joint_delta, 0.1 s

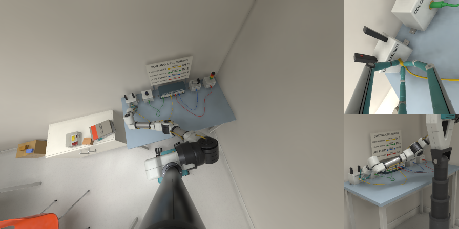R joints 42 -19 -84 46 -10 -65 -90, 662 252 51, 76 -2 -65, -65 1 -76, 11, tips 0 -14 200, 8 8 199, -6 8 199. Torso joints 481. Base. Camera 27 -16 1180, 35 -10 -93, -27 -96 0

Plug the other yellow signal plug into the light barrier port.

R491501493499487501513494t500500500i485492495m513493495 B500500500
